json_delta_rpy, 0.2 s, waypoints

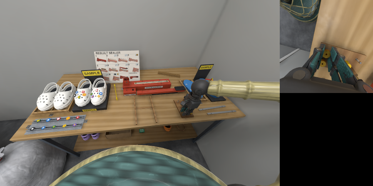R 527 -289 46, 0 0 -100, 98 18 0, 20. Base. Camera 131 5 609, 70 5 -71, 7 -100 0

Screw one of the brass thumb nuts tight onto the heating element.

{"arm": {"position": {"x": 2.9, "y": 3.6, "z": 18.6}, "rotation": {"roll": 0.0, "pitch": 0.0, "yaw": 1.5}, "grip": 0.15}, "base": {"forward": 0.1, "left": 0.0, "turn_left": 0.0}}
